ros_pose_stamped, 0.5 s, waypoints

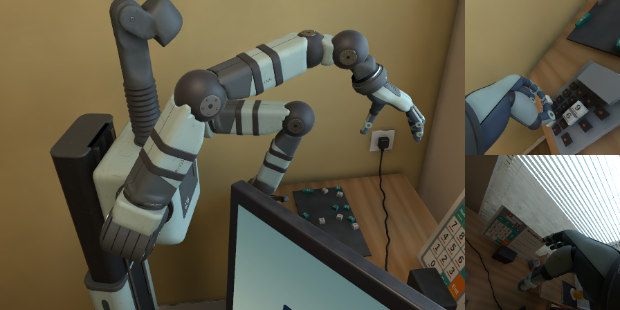R 562 14 565, 0 0 -100, 100 0 0, 81, tips 13 -10 103, 18 89 104, 3 90 105, -11 90 102. L 247 332 42, 1 0 -100, 26 -96 1, 6, tips 14 -25 91, 15 -51 92, 5 -38 53, -9 -36 47. Base. Camera 401 -822 1065, -16 81 -56, 99 16 -6
right_pose: {position: {x: 0.5621, y: 0.0141, z: 0.5645}, orientation: {x: -0.707, y: -0.707, z: 0.002, w: 0.000}}
right_gripper: {position: 0.0806}
right_thumb: {thumb_x: 0.0125, thumb_y: -0.0103, thumb_z: 0.1033}
right_index: {index_x: 0.0178, index_y: 0.0890, index_z: 0.1043}
right_middle: {middle_x: 0.0033, middle_y: 0.0896, middle_z: 0.1053}
right_ring: {ring_x: -0.0106, ring_y: 0.0899, ring_z: 0.1022}
left_pose: {position: {x: 0.2468, y: 0.3320, z: 0.0418}, orientation: {x: 0.991, y: 0.132, z: 0.007, w: 0.003}}
left_gripper: {position: 0.0064}
left_thumb: {thumb_x: 0.0145, thumb_y: -0.0254, thumb_z: 0.0907}
left_index: {index_x: 0.0150, index_y: -0.0509, index_z: 0.0920}
left_middle: {middle_x: 0.0054, middle_y: -0.0377, middle_z: 0.0531}
left_ring: {ring_x: -0.0086, ring_y: -0.0355, ring_z: 0.0475}
base: {forward: 0.0000, left: 0.0000, turn_left: 0.000}

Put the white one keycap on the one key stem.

right_pose: {position: {x: 0.5623, y: 0.0147, z: 0.5644}, orientation: {x: -0.707, y: -0.707, z: 0.002, w: 0.000}}
left_pose: {position: {x: 0.2431, y: 0.3316, z: 0.0337}, orientation: {x: 0.991, y: 0.133, z: 0.007, w: 0.003}}
left_gripper: {position: 0.0000}
left_thumb: {thumb_x: 0.0156, thumb_y: -0.0323, thumb_z: 0.0882}
left_index: {index_x: 0.0162, index_y: -0.0442, index_z: 0.0888}
left_middle: {middle_x: 0.0054, middle_y: -0.0378, middle_z: 0.0531}
left_ring: {ring_x: -0.0086, ring_y: -0.0356, ring_z: 0.0474}
